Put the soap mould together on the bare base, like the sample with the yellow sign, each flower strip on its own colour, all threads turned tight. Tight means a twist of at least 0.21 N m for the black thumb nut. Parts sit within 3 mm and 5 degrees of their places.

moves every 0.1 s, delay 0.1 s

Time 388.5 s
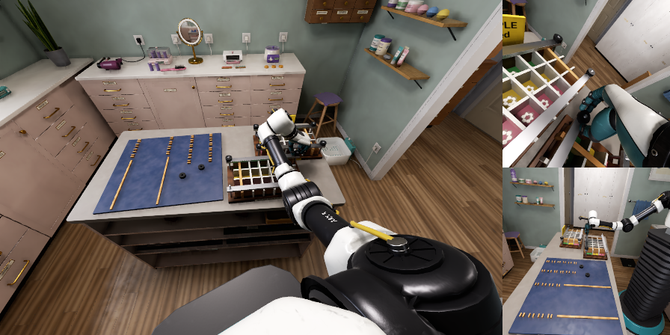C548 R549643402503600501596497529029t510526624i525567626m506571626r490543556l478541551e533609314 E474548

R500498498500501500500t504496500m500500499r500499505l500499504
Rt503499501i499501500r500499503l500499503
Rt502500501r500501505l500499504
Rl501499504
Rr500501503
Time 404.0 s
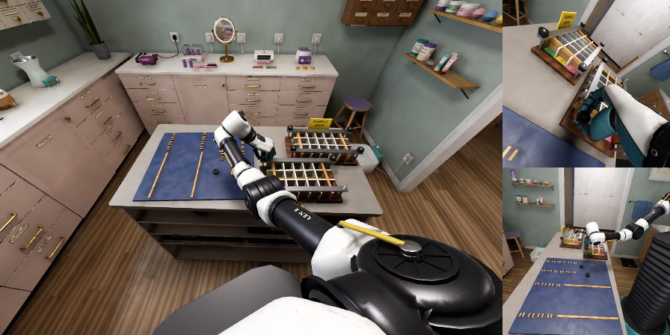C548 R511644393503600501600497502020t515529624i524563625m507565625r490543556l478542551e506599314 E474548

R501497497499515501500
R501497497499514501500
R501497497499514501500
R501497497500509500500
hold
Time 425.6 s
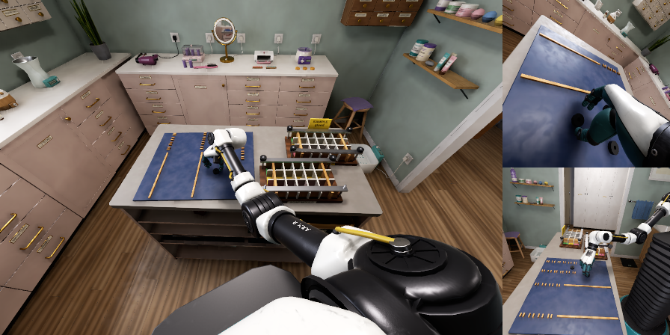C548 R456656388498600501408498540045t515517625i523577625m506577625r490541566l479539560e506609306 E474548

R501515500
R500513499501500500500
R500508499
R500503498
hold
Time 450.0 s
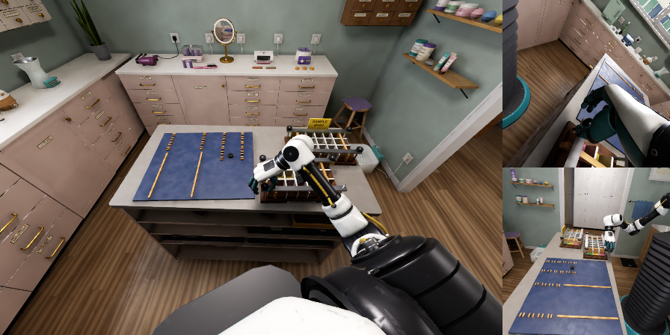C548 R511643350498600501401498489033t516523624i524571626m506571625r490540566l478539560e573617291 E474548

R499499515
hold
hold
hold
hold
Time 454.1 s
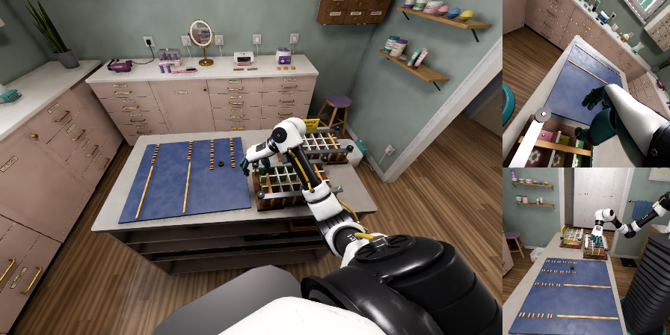C548 R498634367497600500401497513045t515517624i524577626m506577625r490540566l478539560e550620300 E474548

R457499538501523499500
R457499540501524499500
R457499540501524500500
R457499539501523500500
R458499538501523500500
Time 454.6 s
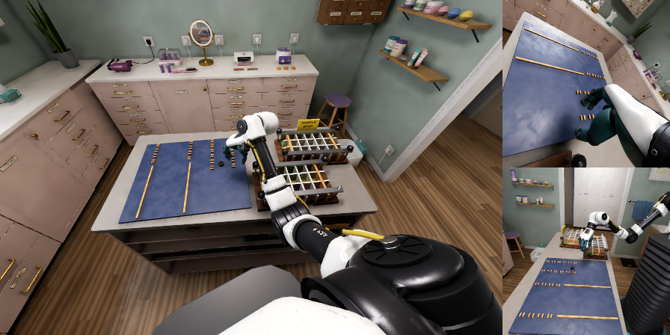C548 R478635385498600500412498548045t515517624i524577626m506577625r490540566l478539560e521616305 E474548

R459500537502522499500
R462503535502521499500
R470513527502516500500
R479525519502511500500
R490536510501506500500
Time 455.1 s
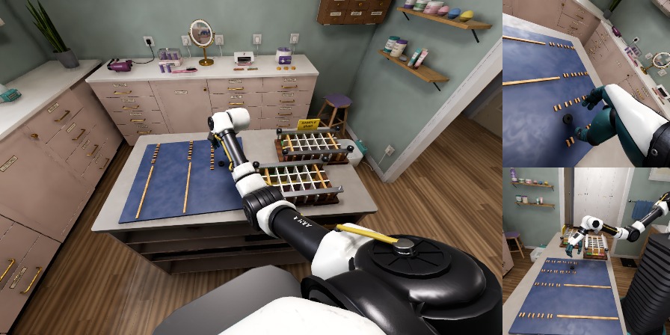C548 R462640400499600501430498571045t515517624i524577626m506577625r490540566l478539560e506606309 E474548

R496538504
R501534500501502500500
R501527499
R500515499
hold
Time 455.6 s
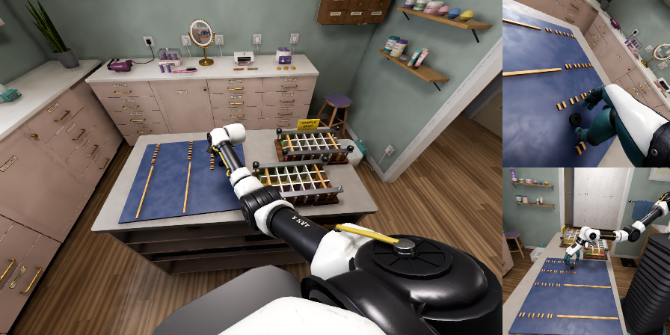C548 R461655401499600502432498573045t515517624i524577626m506577625r490540566l478539560e505606309 E474548

hold
hold
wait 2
R500505498500499501500
R499512498
R499517498
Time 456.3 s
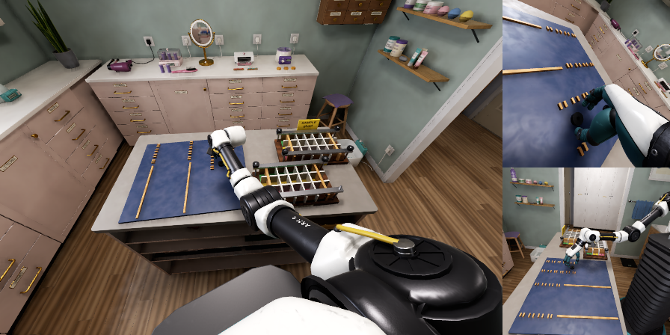C548 R461658401498600502432497573045t515517624i524577626m506577625r490540566l478539560e506606309 E474548

R498515498501501500500
R499509498
hold
R500498499500500499500
Rt500506500i500495500m500495500
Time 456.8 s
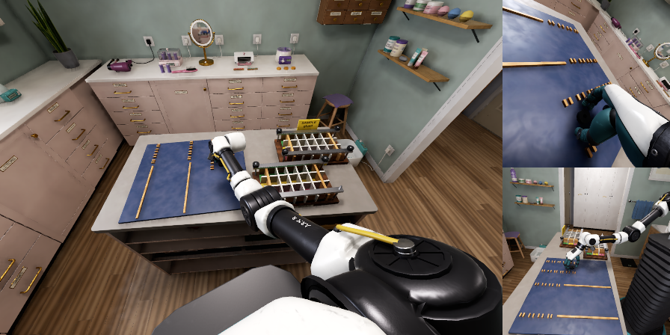C548 R461662401498600502432497573045t515517624i524577626m506577625r490540566l478539560e505606309 E474548

hold
Rt500506500i500495500m500495500
Rt500504500i500494500m500495500
Rt500504500i500494500m500495500
Rt500504500i500494500m500495500
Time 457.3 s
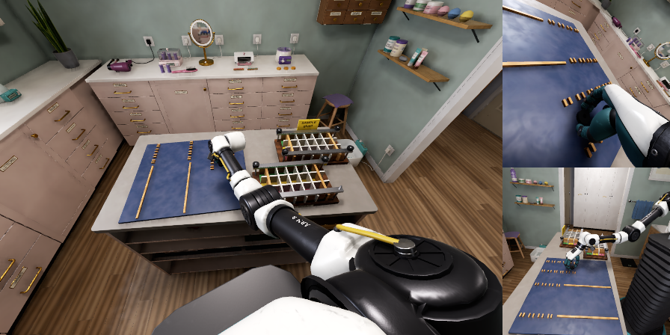C548 R461662401499600502432498573029t515524624i524568626m506569625r490540566l478539560e505605309 E474548

Rt500504500i500494500m500495500
Rt500504500i500494500m500495500
Rt500499500i500499500m500498500
Rt501507498i499497499m500498499r500500499
Rt501515496i499494498m500496498r500500497l501500497
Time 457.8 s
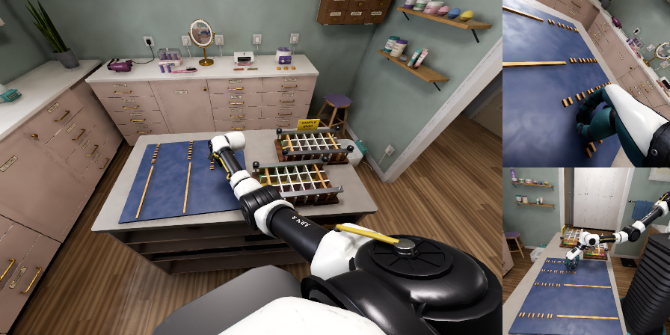C548 R461662401499600502432498573024t515526625i524564626m506565625r490540566l478539560e505605309 E474548

Rt502519494i499491497m500494497
Rt501517495m500493497r500500497
Rt501517495i499490497m500492497r500500497l501501497
hold
Rr500500497
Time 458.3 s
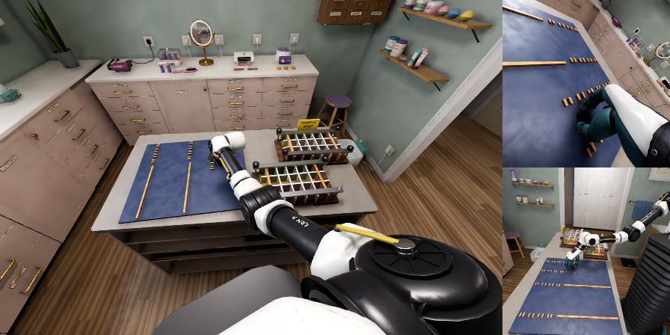C548 R461662401499600502432498573021t515528624i525563626m506565625r490540561l479540555e505605309 E474548

Ri498491497r500501497l500500498
hold
R500495499r500501498l500500498
R500490499
R500483499
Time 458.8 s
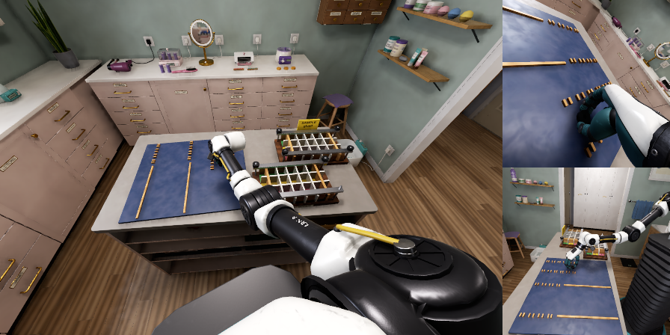C548 R461661401499600502432498573021t515528624i524563625m506565625r490541558l479540552e505606309 E474548

R500478498t502517495r500501499l500501499
R499471498
R499463498
R499457499r499501499l500501499
R499456499
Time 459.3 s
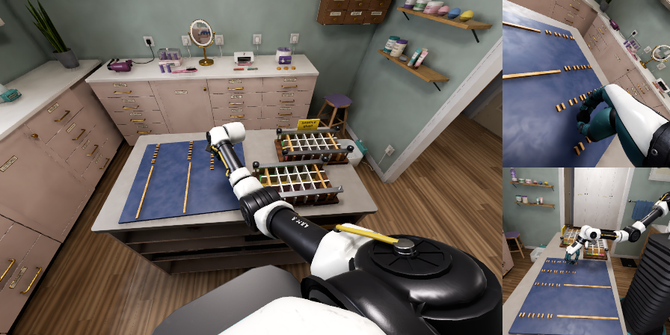C548 R461647401499600502432497574021t515528624i524563625m506565625r490542557l478541551e505606309 E474548

R499462498
R499470498
R499481498
R500489499
hold
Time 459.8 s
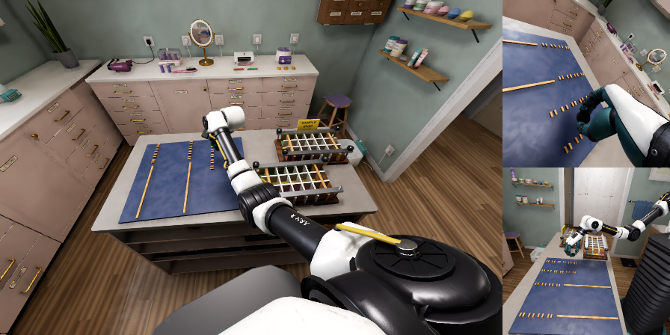C548 R461635401499600502432498573021t515528624i524563625m506565625r490542556l478542551e504604310 E474548

R500498499
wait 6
R500498498
hold
hold
hold
B500500497
B498500487
B496501472
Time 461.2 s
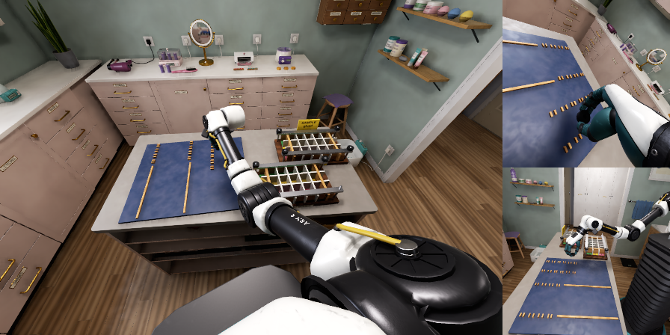C548 R461635401499600502432498573021t515528624i524563625m506565625r490542556l478542551e505604310 E474548

B494501457
B492502444
R500498497 B490502434
B489502426
B489502424
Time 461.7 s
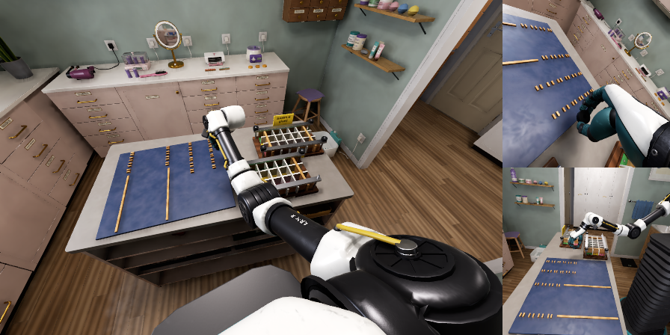C548 R461635400499600502432498573021t515528624i524563625m506565625r490542556l478542551e506604309 E474548

B489502424
B490502426
Rt503517496m500491497r500501499 B491502432
R499498499 B492502443
B493501455
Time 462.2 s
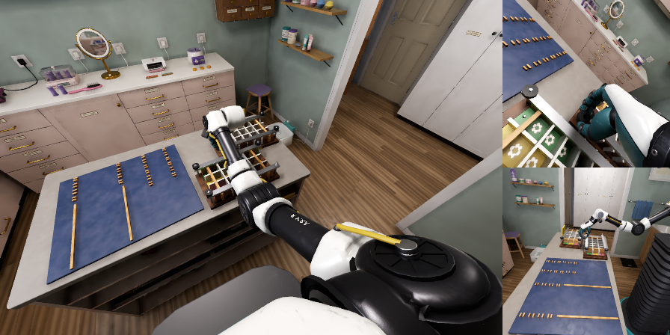C548 R461635401499600502432498573021t516528624i524563625m506565625r490543556l478542551e505604309 E474548

B495501469
B498500485
hold
hold
hold
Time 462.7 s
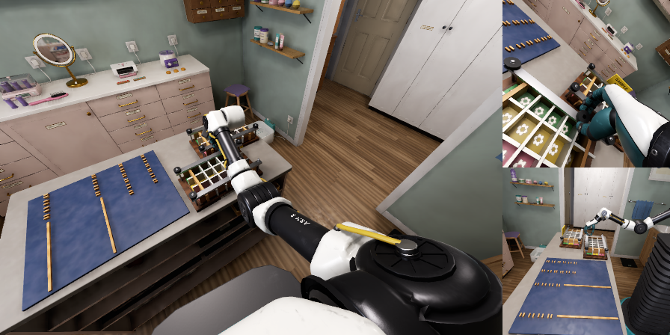C548 R461635401499600502432498573021t517528625i524563625m507564625r490543556l478542551e504604310 E474548

hold
Rt500518494m499493497
hold
hold
hold
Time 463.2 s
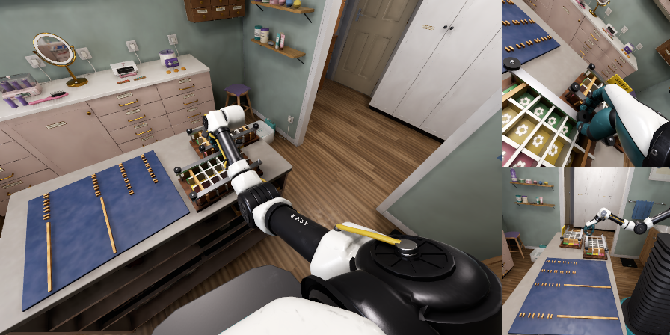C548 R461635401499600502432498573021t516528624i524563625m506565625r490543556l478542551e504604310 E474548

hold
R506497497500496500500
R513496495500492500500
R524494492500487500500
R530493490500484500500
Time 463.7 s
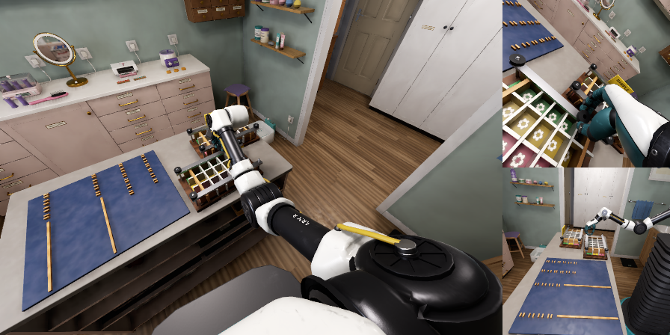C548 R465635400499600502426498567021t516528624i524563625m506565625r490543556l478542551e508605310 E474548

R539492488500479500500
R544491487500475500500
R549490486500473500500
R550490485499472500500
R550490485499472500500
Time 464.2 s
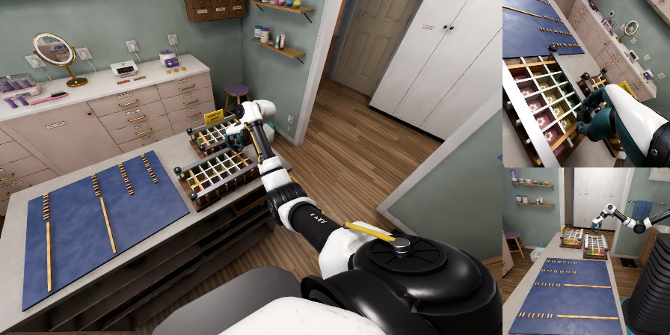C548 R486631394498600502406498534021t516528624i524563625m506565625r490543556l478542551e527608315 E474548

R547490486499473500500
R541491488499476500500
R533493490499481500500t500517495m500492497
R522501493499488500500
R512509495499493500500
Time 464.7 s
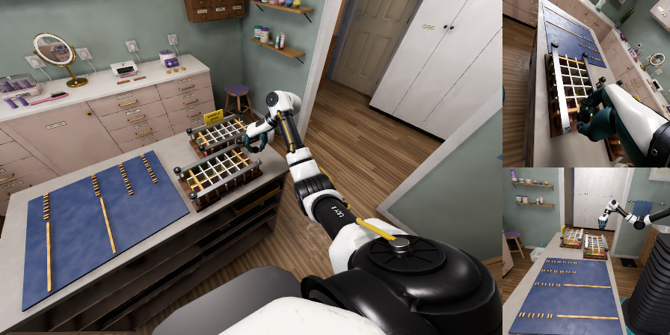C548 R503629390498600501400498499021t515528624i524563625m506565625r490543555l478542551e542604318 E474548

R504510497
hold
hold
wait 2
R502505499
R503512500
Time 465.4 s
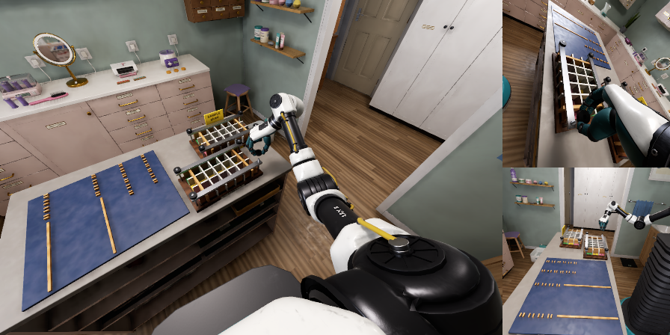C548 R505632389498600500400498497021t515528624i524563625m506565625r490543556l478542551e543605318 E474548

R503515500
R501511500
R500507499
R499504499
R499503498
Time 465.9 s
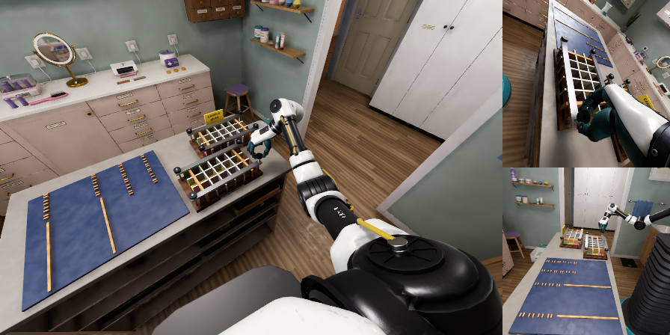C548 R506638390498600500400498497021t515528624i524563625m506565625r490543556l478542551e543605317 E474548

R499504498
R500504498
R500503499
R500503498
hold
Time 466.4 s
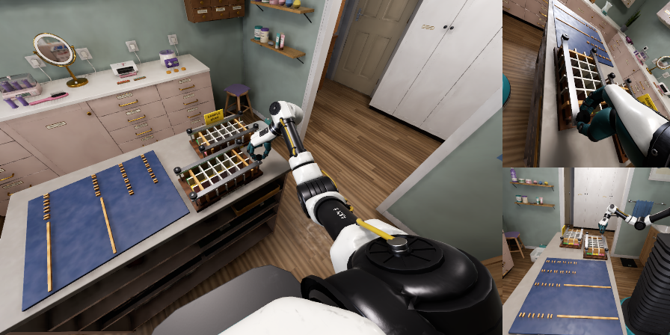C548 R506640390498600500400498497021t515528624i524563625m506565625r490543556l478542551e543606317 E474548

hold
hold
hold
R500500499
R500502499
R500504499
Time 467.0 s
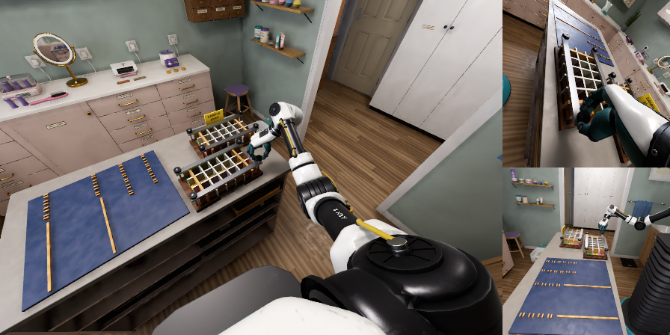C548 R506641390498600500400498497021t515528624i524563625m506565625r490543556l478542551e543606317 E474548

R500504498t502513497i498493498m500493498
Rt501504499i499498499m500498499
Rt500499500i500501500m500501500
Rt500497500i501503500m500503500
Rt500495500i500504500m500504500
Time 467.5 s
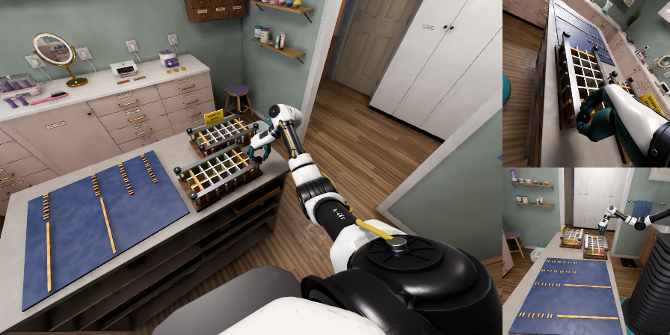C548 R506643390498600500400498497024t515527624i524565626m506567625r490543556l478542551e543606316 E474548

Rt500494500i500507500m500505500r500498504l500499504
Rt500497500i500505500m500504500r500499503l500499503
Ri500502500m500501500r500498506l501498505
R499498498l500499502
R500499490
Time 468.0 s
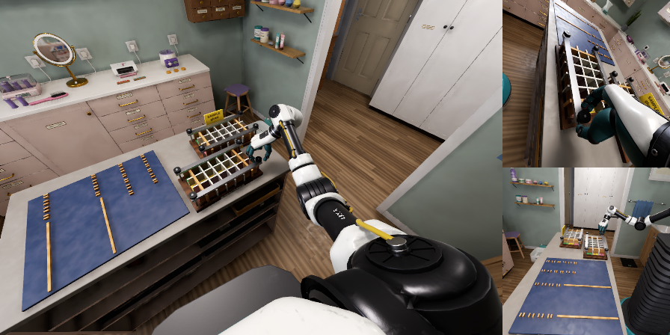C548 R506643390498600500400498497035t515522624i524572626m506572625r490541561l478540555e542607317 E474548

R502500482r500500502l500500502
R509500480r500500502
R514499486r500500502
R508498500r500500502l501500502
R498498512r500500502
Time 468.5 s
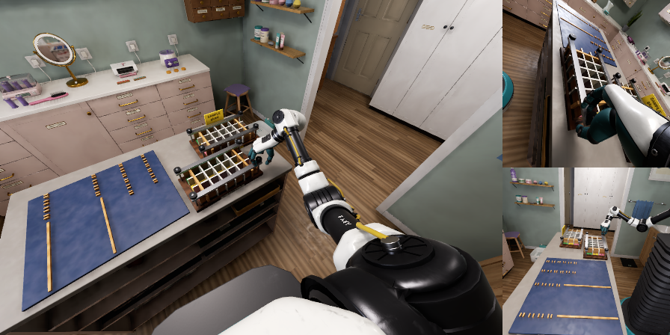C548 R509643384498600500400498497035t515522624i524571625m506573626r490540564l478540557e549610312 E474548

R493499521m500497499
R497498525m499495499l500500501
R502498526
R504498522m499494499
R490498511i498495499m500499500
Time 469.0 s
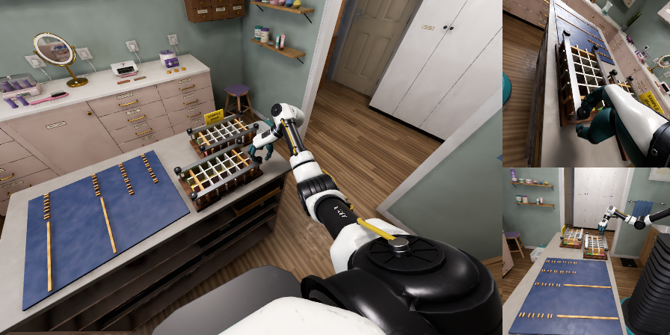C548 R508643394498600499400498496036t515522624i525576626m506571625r490540566l478539559e541601321 E474548

R475498498i498494499m500501500
R479498484i499496499
R495497476i500499500
R503498471t501500500i500501500
R499498471
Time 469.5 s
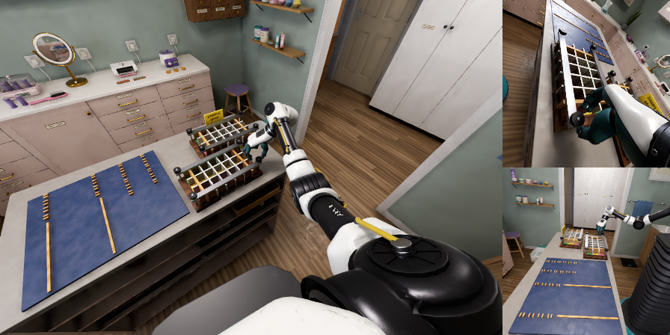C548 R504643390498600500400498497036t512520624i523570625m506571625r490540566l478539559e542607316 E474548

R509499477t504504500
R523498488
R521499503t500501500
R505499515
R495499521
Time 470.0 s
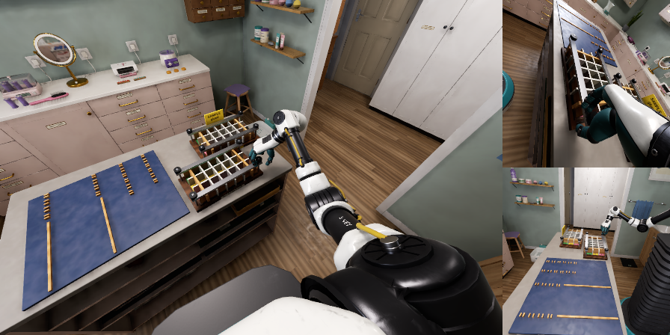C548 R509643385498600500400498497034t515523624i523571625m507573625r490540566l478539559e547609314 E474548

R497498525
R502498525m499495499
R503498523i500499500m500495499
R490498512
R475498499i500494500m500501500
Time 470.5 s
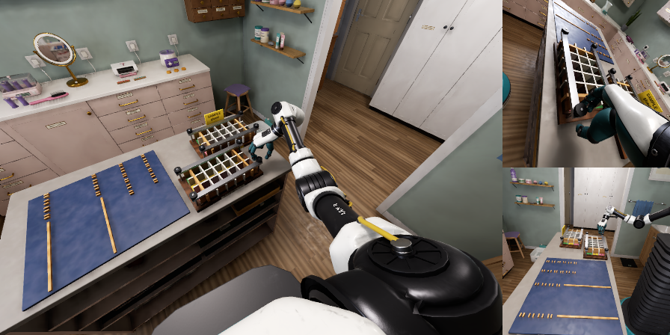C548 R508643396498600499400498497035t515523624i524575626m506571625r490540566l478539559e540600322 E474548

R479497484i500497500m500501500
R496497476i500499500
R503498471t501500500i500501500
R499499470i500501500
R509498477t504503500
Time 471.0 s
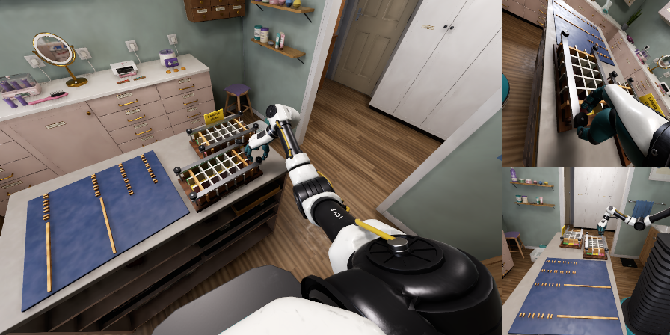C548 R503643388498600500400498497037t512519625i524571625m506571625r490540566l478539559e542610314 E474548

R523498488t502503500
R521498504t500501500
R505499515
R495499521
R497498525
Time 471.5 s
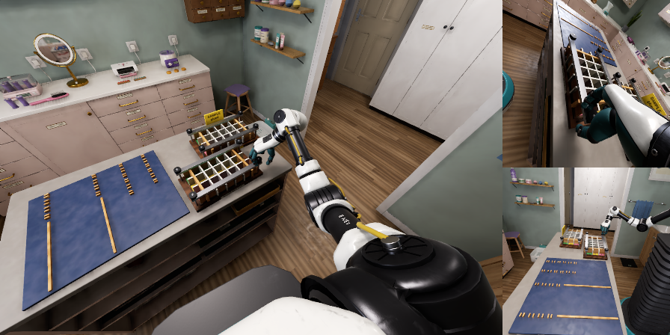C548 R508643387498600500400498496036t515523624i524571625m507575626r490540566l478539559e545608316 E474548

R502498525m499495499
R504498522m499494499
R490498512i499496499m500498500
R475498499i499494499m500501500
R479497485
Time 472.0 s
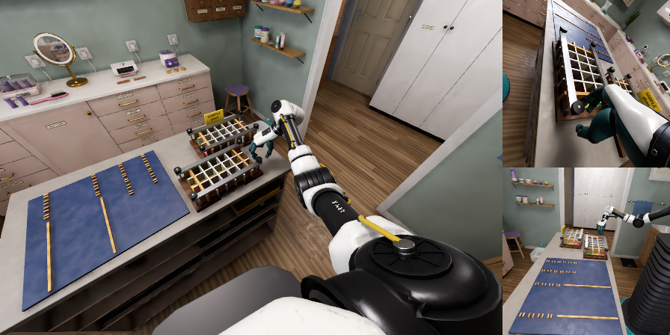C548 R506643396498600499400498497034t515523624i524572625m506570625r490540566l478539559e538601321 E474548

R496497476i500499500
R503498471
R499499470t503502500i500501500
R508499477t504503499
R523498488
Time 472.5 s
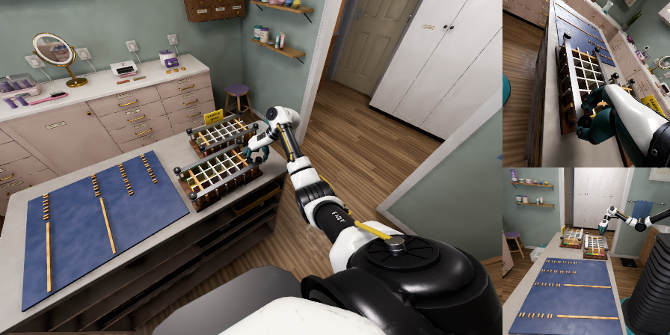C548 R503643385498600500400498497035t514521625i524571625m506572625r490540566l478539559e544611312 E474548

R521498503t500501500
R506498515
R495499521t499500500m500499500
R496498525
R502498525t500499500m499494499
